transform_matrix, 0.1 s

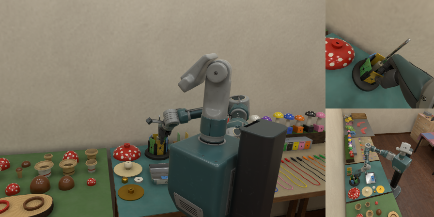R 549 -299 101, 14 -7 -99, 80 -58 16, 0, tips 15 36 124, 17 53 126, 6 43 74, -10 40 66, -22 39 60. Base. Camera -314 581 653, 67 -68 -29, -70 -71 5
matrix: 0.586 0.798 0.141 0.549 0.810 -0.582 -0.073 -0.299 0.024 0.157 -0.987 0.101; gripper: 0.000; thumb: 0.015 0.036 0.124; index: 0.017 0.053 0.126; middle: 0.006 0.043 0.074; ring: -0.010 0.040 0.066; little: -0.022 0.039 0.060
base: 0.000 0.000 0.000

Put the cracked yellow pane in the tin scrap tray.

matrix: 0.587 0.798 0.140 0.549 0.810 -0.582 -0.073 -0.300 0.024 0.156 -0.987 0.101; thumb: 0.015 0.037 0.124; index: 0.017 0.050 0.125; middle: 0.006 0.044 0.074; ring: -0.010 0.040 0.065
